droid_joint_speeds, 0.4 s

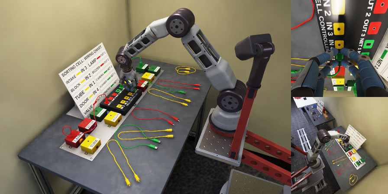R joints 0 36 96 -17 50 11, 890 -55 80, -1 -22 -97, 100 0 -1, 5, tips 18 -10 147, 18 10 147, -18 10 147, -18 -10 147. Torso joints 345. Base. Camera 270 1028 930, 35 -72 -60, -91 -42 -2

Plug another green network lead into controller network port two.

[0.00, -0.01, 0.00, 0.00, 0.02, -0.01, 0.89, 0.000, -0.017, 0.000, 0.000, 0.019, 0.000, 0.000, 0.016, -0.005, 0.000, -0.021, -0.003, 0.000, 0.000, 0.000, 0.000]
